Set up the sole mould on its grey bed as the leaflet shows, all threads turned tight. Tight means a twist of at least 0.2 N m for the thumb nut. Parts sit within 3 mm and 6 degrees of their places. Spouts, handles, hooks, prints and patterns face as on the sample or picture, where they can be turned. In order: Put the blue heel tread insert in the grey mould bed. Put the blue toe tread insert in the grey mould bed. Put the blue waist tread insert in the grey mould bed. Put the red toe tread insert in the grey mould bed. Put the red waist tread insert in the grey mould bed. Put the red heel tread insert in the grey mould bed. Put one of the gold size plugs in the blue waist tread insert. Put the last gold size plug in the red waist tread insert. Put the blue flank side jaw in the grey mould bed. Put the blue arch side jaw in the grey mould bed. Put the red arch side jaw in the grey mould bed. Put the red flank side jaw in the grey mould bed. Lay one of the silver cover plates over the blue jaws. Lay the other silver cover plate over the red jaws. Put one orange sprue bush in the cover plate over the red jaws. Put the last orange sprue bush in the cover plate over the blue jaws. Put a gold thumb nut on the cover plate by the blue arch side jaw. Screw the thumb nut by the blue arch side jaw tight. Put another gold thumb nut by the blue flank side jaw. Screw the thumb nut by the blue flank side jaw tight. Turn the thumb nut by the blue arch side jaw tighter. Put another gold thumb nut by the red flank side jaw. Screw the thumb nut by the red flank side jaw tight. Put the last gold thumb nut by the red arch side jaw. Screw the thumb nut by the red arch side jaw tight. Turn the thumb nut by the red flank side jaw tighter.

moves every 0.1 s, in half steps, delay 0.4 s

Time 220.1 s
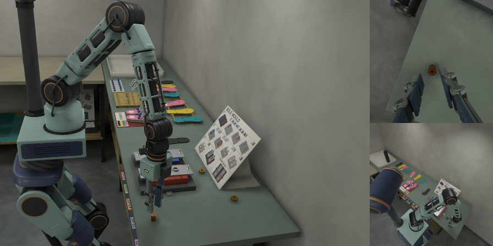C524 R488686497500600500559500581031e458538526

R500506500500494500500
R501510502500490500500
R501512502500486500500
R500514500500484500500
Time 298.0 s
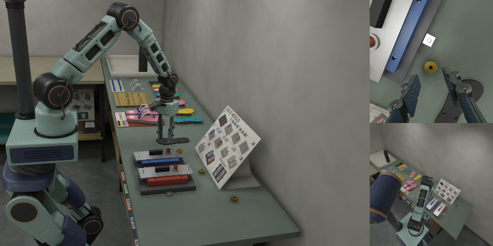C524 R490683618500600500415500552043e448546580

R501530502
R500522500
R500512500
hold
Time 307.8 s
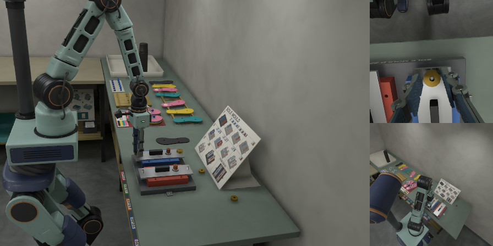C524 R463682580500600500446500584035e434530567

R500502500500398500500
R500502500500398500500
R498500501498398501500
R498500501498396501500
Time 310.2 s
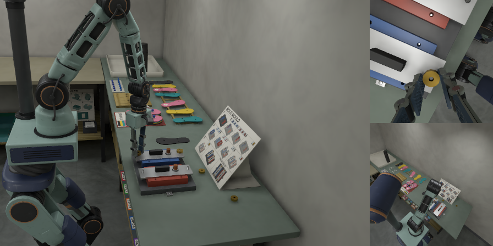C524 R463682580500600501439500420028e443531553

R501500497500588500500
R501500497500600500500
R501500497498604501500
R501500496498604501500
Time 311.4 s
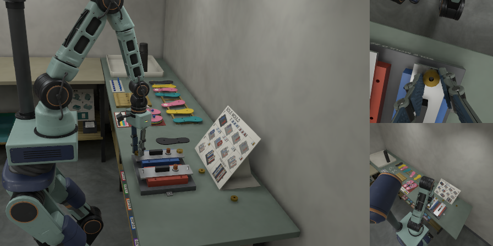C524 R463682581500600501435499576028e435530565

R501500496500548500500
R501500496500536500500
R501500496500534500500
R501500496500534500500
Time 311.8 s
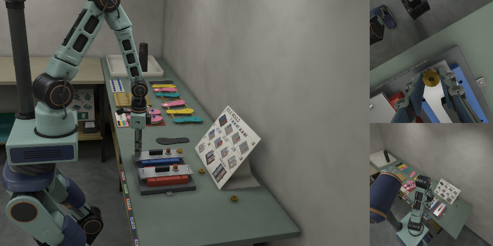C524 R463682581500600501507499600028e432530571

R501500496500540500500
R501500496500562500500
R501500496500588500500
R501500496497602499500
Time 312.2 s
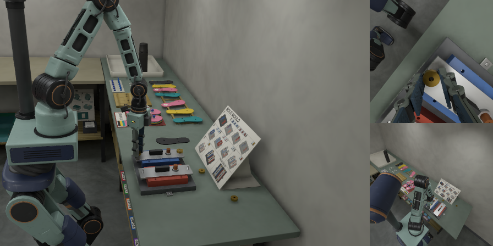C524 R463682581500600501538499593028e431531573

R501498496497598499500
R501498496499560498500
R501498496500520500500
hold
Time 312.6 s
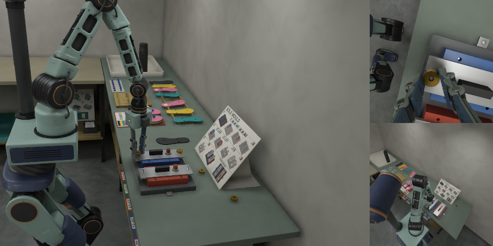C524 R463682581500600501575499566028e428531577

hold
R500500500500500500500
hold
hold
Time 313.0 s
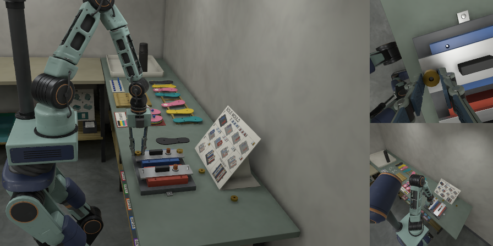C524 R463682581500600501597500524028e426533581

hold
R499500498498454501510
R501500497497408499507
R501500497500392500500
R500500500500390500500
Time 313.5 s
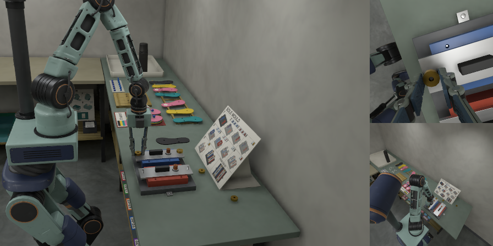C524 R463682581500600501597500523028e426533581

R500500500500392500500
R498500501498394501500
R500500500498392501500
R501500502500392500500
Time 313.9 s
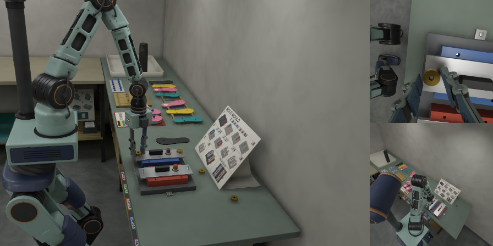C524 R463682580500600500571500570035e429531576

R500500500500392500500
R500500500500392500500
R500500500500394500500
R500500500500394500500
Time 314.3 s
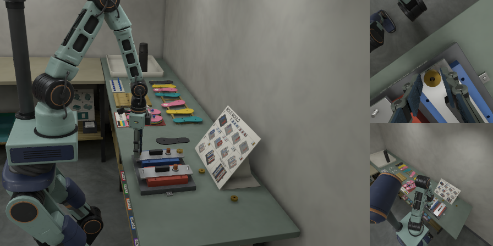C524 R463682580500600500497500600035e432530571

R498500501498394501500
R498500501498392501500
R500500500500392500500
R500500500500392500500
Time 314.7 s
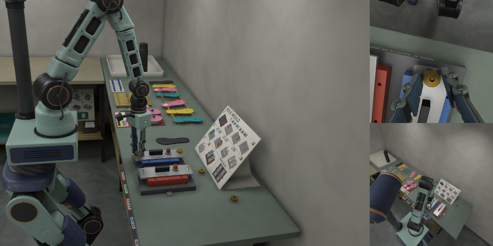C524 R463682580501600501425500566035e436530564

R500500500500392500500e515502478
R500500500500408500489
R500500500500480500500
R500500500500560500500
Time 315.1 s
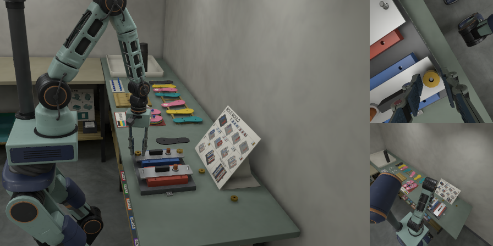C524 R463682580500600500400500492035e440530559

R499500498500598500500
R499500498500606500496
R499500498501606502500
R499500498500604500500
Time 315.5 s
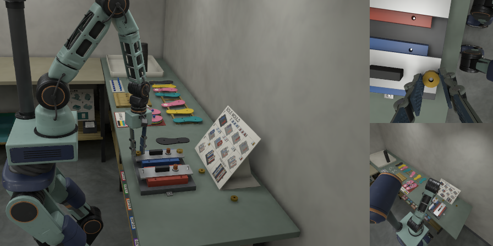C524 R463682580500600501419501442027e442530555

R499500498500602500500
R501500497500604500500
R501500497500602500500
R501500497500606500500
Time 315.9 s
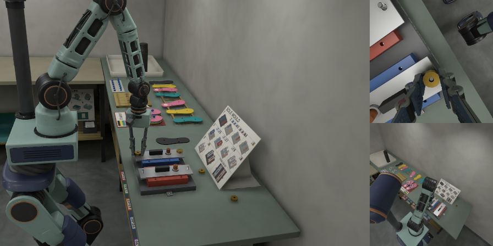C524 R463682580500600501401500514026e439530560

R501500497500604500500
R501500497500600500500
R501500497500574500500
R503500497500548500500
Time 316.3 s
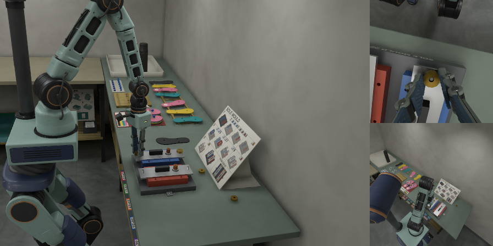C524 R463682580500600501439500579026e436530566

R503500497500536500500
R503500497500534500500
R503500497500534500500
R502500495499538498500
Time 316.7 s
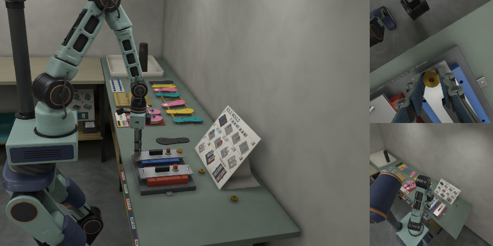C524 R463682581500600500505500600026e432530571

R501500496499562498500
R502500495499588498500
R502500495500600500500
R502500495500604500500
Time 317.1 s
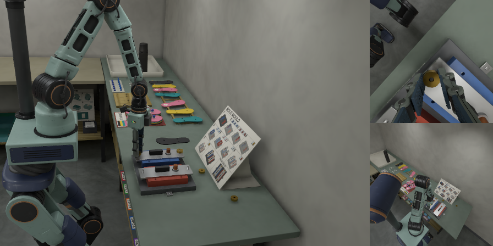C524 R463682581499600501532499595026e432531572

R502500495497604499500
R501500496497600499500
R501498496497572499500e477512531
R501498496498548501500
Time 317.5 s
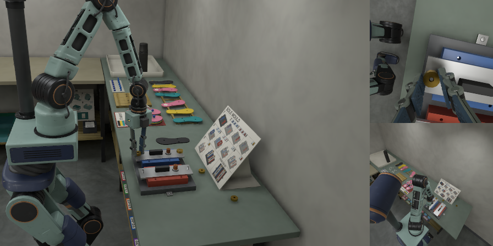C524 R463682581500600501580500560026e429532577

R501498496499536498500
R501498496499534498500
R501498496498534501500
R501498496498538501500
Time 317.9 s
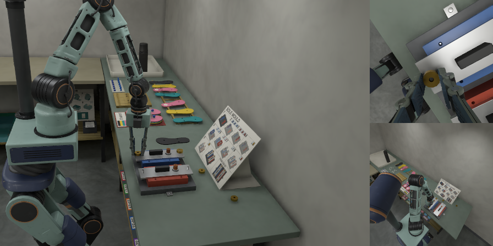C524 R463682581500600501600500496026e424534583

R501498496500562500500
R500498494500588500500
R501498496497602499500
R501498496497590499510
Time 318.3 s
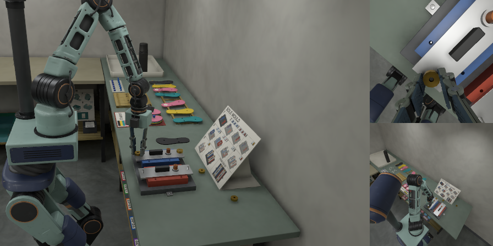C524 R463682581500600501595501469026e422535586

R501500496498518501509e489508512
R501500496498444501500
R500500500498430501500
R500500500500448500500
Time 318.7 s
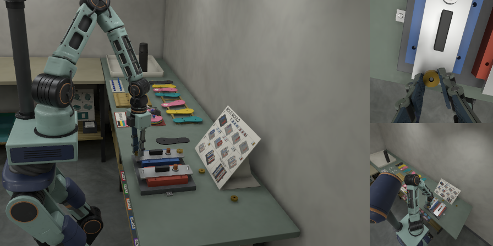C524 R463682581500600501561501421026e419537591

R500500500500462500500
R500500500500466500500
R500500500500466500500
R500500500500462500500
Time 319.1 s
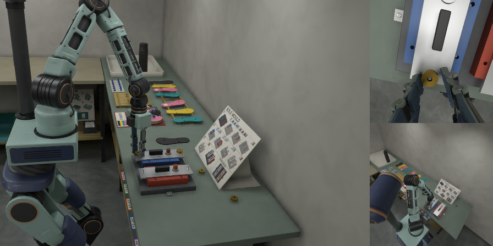C524 R463682580500600501572501431036e419537590

R499500498498438501500
R498500501498410501500
R500500500500400500500
R500500500500396500500e522490471
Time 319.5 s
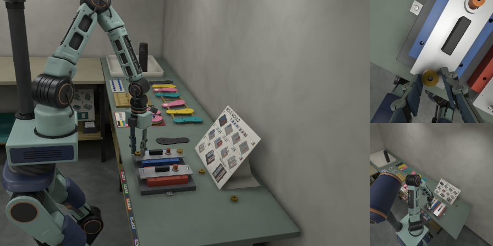C524 R463682580500600501588500453036e421535587

R500500500500398500500
R500500500500398500500
R500500500501396502500
R500500500500398500500
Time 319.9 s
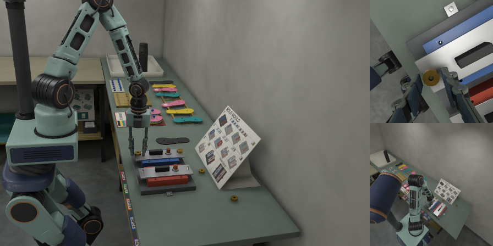C524 R463682580500600500599500512035e425533582

R500500500498396501500
R500500500498396501500
R501500502500396500500
R500500500500396500500
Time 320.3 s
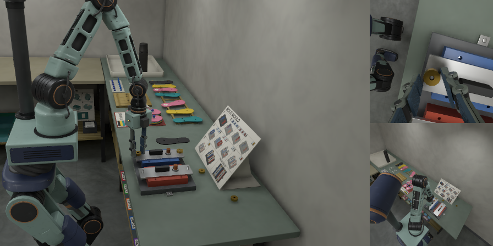C524 R463682580500600501563500578035e429531576

R500500500500396500500
R500500500500396500500
R500500500498398501500
R498500501498398501500
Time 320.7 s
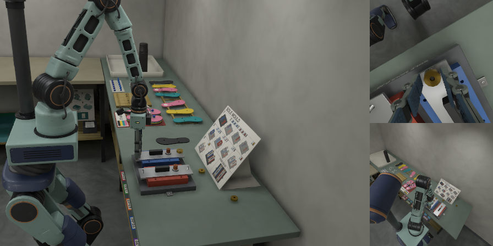C524 R463682580500600500489500599036e433530570

R498502501500396500500
R500500500500396500500
R500500500500396500500
R500500500500400500500e514502480
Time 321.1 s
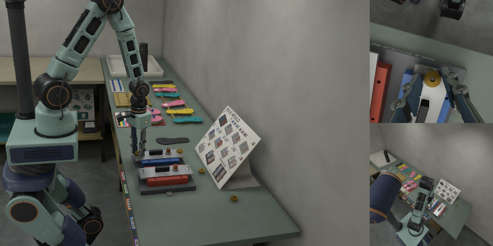C524 R463682580500600500422500562035e436530564

R500500500500398500500
R499500503500404500500
R500500500500440500500
hold
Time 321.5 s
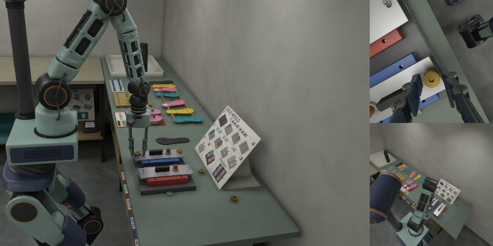C524 R463682580500600500401500488036e440530559

R500500500500498500500
hold
R500500500500508500488
R500500500500544500500
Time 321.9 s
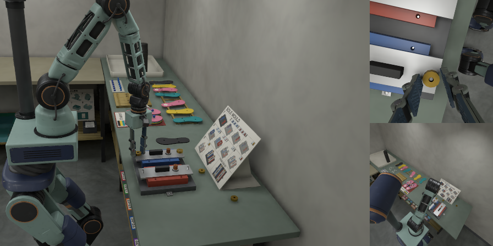C524 R463682580500600501428501431035e443531555

R500500500500582500500
R499500498500598500500
R500500500500602500500
R500500500501602502500
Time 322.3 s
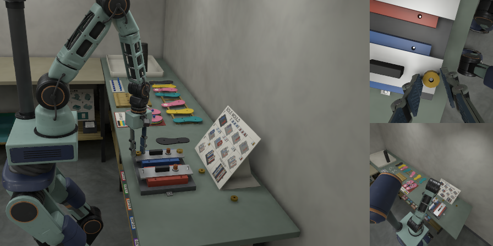C524 R463682580500600501427501432034e443531555

R500500500501602502496
R500500500500602500500
R502500499500602500500
R502500499500602500500
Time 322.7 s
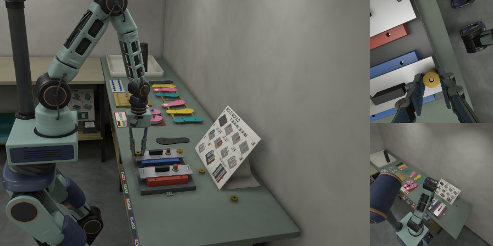C524 R463682580500600500400500494026e440530560

R501500497500604500500
R501500497500604500500
R501500497500604500500
R501500497500602500500
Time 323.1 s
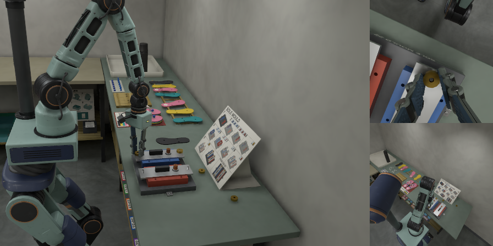C524 R463682580500600501424499565026e437530564

R503500497500602500500
R503500497500602500500
R502500495497602499500
R502500495497604499500e472510540
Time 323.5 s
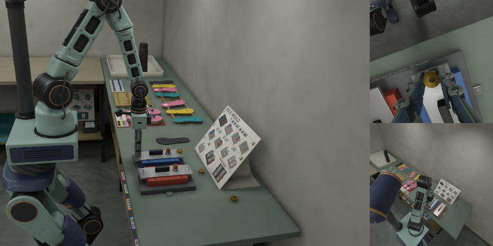C524 R463682581500600501492499600026e434530570

R502500495499602498500
R502500495499600498500
R502500495497588499510
R502500495497516499509
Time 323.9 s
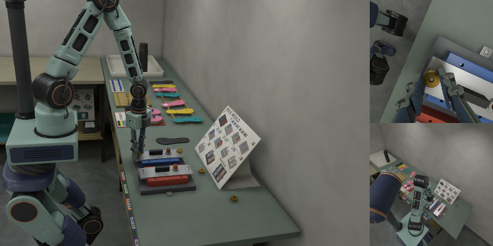C524 R463682581499600501564500577026e430531575

R499500496498438501500
R499500498500402500500
R500500500500394500500
R500500500498396501500
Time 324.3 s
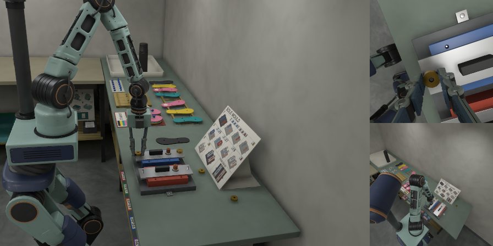C524 R463683581500600501599500514029e425533582

R501500502500398500500
R498500501500396500500
R499500498500396500500
R498500501500396500500
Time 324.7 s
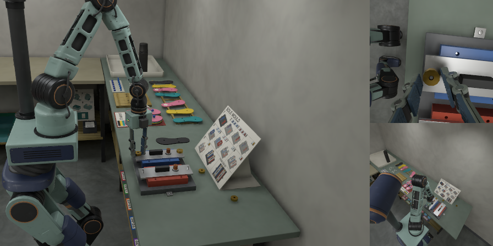C524 R463682580500600501574500568036e429532577

R500500500498398501500
R500500500498396501500
R501500502500396500500
R501500502500398500500
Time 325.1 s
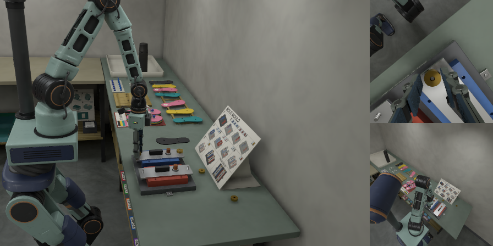C524 R463682580500600500504499600036e433531571

R500500500500400500500
R500502500500400500500e514500480
R499502498500396500500
R498500501498396501500
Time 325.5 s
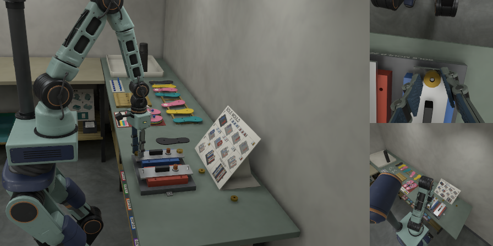C524 R463682580500600500432500573035e436530565

R498500501498398501500
R500500500500396500500
R500500500500396500500
R500500500500398500500
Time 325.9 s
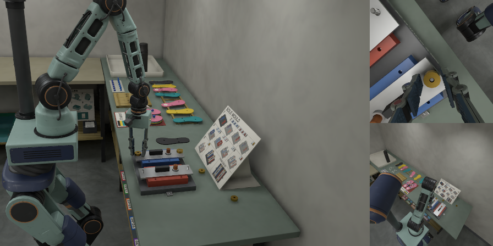C524 R463683580500600501400500504035e439530561

R500500500500398500500
R500500500500398500500
R498500501500396500500
R500500500500398500500e518508473
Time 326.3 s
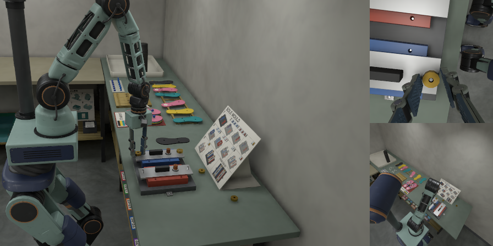C524 R463682580500600500427500432035e443531555

R500500500500410500488
R500502500500484500500
R500500500500562500500
R500500500500598500500
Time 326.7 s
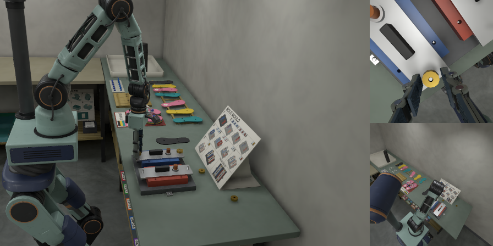C524 R463682580500600500495500400035e447532548

R502500499500606500500
R502500499500606500500
R501500497500602500496
R501500497500602500500
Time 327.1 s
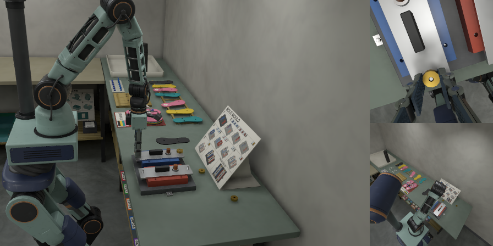C524 R463683580500600500511500401026e448533548

R501498497500604500500
R501498497500604500500
R501498496500600500500
R501498496498576501500
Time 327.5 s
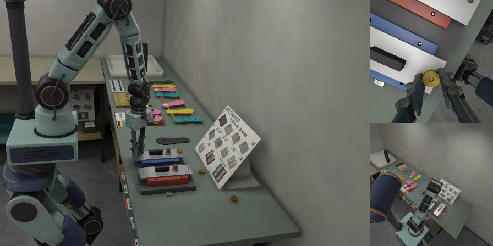C524 R463683581500600501437500422026e444531554

R501498496498550501500
R501498496498536501500
R501498496500534500500
R501498496500534500500
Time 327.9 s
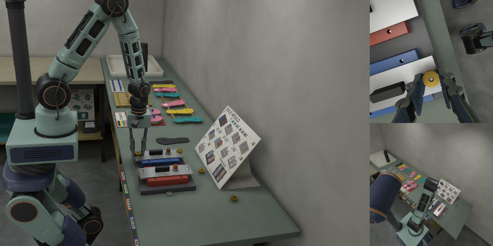C524 R463683581500600501401500488026e441531559

R501498496498540501500
R501498496498564501500
R501498496498590501500
R499498496500602500500
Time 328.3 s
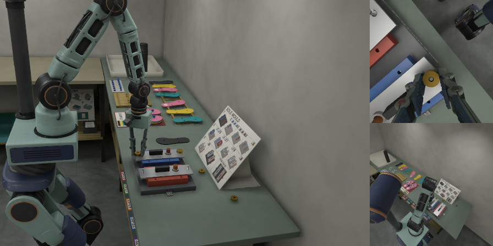C524 R463683581500600501402500521026e439530561

R499498496500604500500
R499498496500602500500e477502531
R499498496500600500500
R499498496500576500500
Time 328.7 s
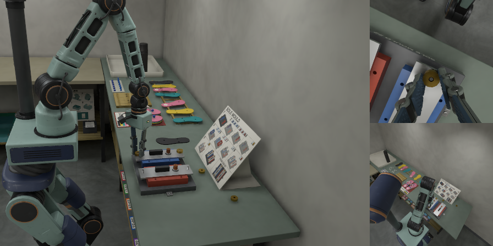C524 R463683581500600501422500563026e437530564

R499498496500548500500
R499498496500536500500
R499498496500534500500
R499498496500534500500
